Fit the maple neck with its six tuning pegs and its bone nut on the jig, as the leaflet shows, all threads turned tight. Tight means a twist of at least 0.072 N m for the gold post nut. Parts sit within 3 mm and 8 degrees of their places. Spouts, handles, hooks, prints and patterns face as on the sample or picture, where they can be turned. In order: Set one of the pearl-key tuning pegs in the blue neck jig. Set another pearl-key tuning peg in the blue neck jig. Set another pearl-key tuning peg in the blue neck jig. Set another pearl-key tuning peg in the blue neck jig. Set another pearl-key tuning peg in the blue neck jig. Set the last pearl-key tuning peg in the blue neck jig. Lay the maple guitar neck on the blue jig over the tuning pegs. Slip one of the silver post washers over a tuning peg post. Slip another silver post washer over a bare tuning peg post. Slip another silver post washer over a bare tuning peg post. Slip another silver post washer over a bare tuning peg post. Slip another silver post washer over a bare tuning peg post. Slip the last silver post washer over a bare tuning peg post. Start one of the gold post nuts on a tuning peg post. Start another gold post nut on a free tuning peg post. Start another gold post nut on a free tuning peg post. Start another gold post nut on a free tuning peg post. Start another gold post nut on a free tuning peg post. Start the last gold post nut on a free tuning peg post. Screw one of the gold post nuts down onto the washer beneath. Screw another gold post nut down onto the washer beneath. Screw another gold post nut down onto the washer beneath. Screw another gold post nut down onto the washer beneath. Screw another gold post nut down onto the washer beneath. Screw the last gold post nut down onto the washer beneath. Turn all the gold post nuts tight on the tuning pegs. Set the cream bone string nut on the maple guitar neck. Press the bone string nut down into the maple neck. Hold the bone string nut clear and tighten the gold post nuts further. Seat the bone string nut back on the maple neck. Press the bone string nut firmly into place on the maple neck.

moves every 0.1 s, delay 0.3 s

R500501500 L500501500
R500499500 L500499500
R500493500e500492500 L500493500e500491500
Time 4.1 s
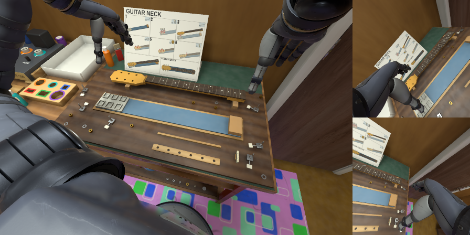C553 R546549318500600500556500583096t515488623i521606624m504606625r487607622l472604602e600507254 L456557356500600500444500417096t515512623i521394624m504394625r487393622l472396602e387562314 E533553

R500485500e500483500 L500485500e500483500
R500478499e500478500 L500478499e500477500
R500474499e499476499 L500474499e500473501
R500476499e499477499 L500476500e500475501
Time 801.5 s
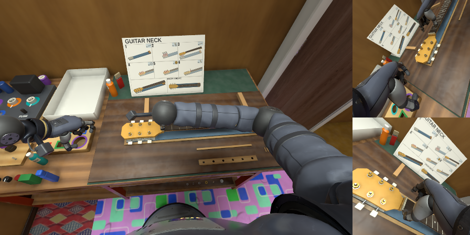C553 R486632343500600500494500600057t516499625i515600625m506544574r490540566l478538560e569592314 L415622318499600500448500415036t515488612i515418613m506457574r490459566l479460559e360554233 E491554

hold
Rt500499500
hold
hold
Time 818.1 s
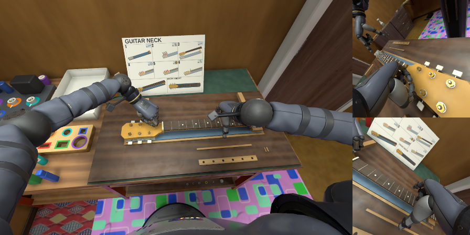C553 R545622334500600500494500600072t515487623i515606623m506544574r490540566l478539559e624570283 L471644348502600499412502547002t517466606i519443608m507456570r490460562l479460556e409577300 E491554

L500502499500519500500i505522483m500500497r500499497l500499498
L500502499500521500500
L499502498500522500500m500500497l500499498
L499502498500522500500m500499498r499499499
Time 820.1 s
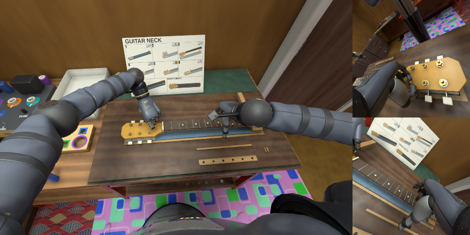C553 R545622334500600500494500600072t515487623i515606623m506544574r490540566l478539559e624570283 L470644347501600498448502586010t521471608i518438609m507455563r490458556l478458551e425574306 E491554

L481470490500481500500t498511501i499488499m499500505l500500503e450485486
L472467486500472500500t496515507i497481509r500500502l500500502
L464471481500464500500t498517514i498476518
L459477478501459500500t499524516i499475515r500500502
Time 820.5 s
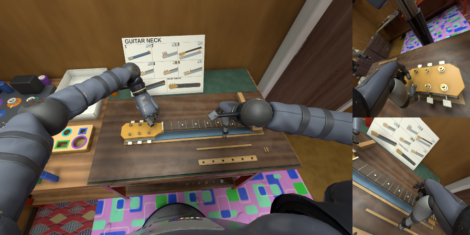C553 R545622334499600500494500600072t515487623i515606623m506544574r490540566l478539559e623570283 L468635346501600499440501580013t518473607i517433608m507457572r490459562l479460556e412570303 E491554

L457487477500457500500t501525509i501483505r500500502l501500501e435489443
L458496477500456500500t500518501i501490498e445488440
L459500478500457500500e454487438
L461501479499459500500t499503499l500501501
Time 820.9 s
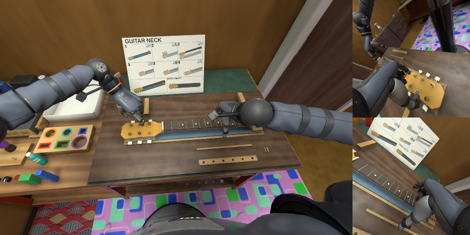C553 R545622334499600500494500600072t515487623i515606623m506544574r490540566l478539559e624570283 L452623339500600501407500537056t516499625i515401625m506457574r490459564l478460558e383565284 E491554

L466501482499465500500
L473501485500472500500
L482501490500481500500
L490501495499489500500
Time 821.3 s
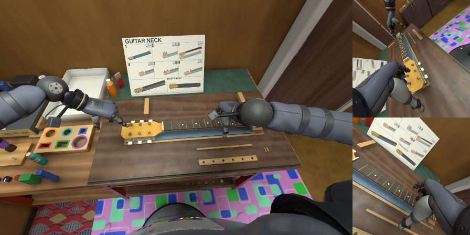C553 R545622334499600500494500600072t515487623i515606623m506544574r490540566l478539559e624570283 L435622330500600500403500476069t515512623i516399625m506457574r490459566l479461559e366560260 E491554

L496502498499495500500
hold
L500501500
hold
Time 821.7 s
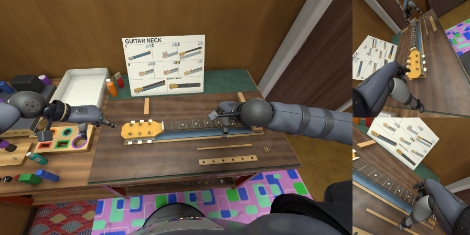C553 R545622334500600500494500600072t515487623i515606623m506544574r490540566l478539559e624570283 L427622326500600500412500453070t515512623i516399625m506457574r490459566l479461560e363558252 E491554

hold
hold
hold
hold
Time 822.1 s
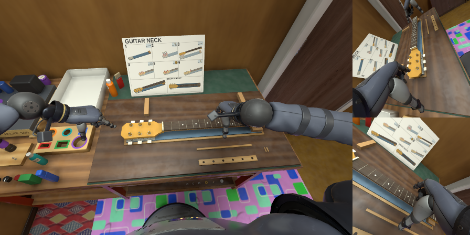C553 R545622334500600500494500600072t515487623i515606623m506544574r490540566l478539559e624570283 L427622326500600500412500452070t515512623i516399625m506457574r490459566l479461560e363558252 E491554

hold
hold
hold
hold
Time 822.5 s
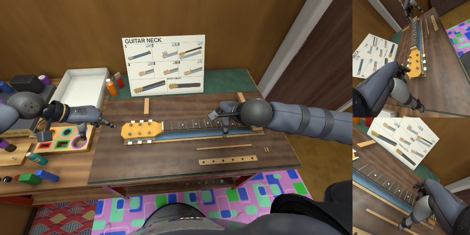C553 R545622334500600500494500600072t515487623i515606623m506544574r490540566l478539559e624570283 L427622326500600500412500452070t515512623i516399625m506457574r490459566l479461560e363558252 E491554

done
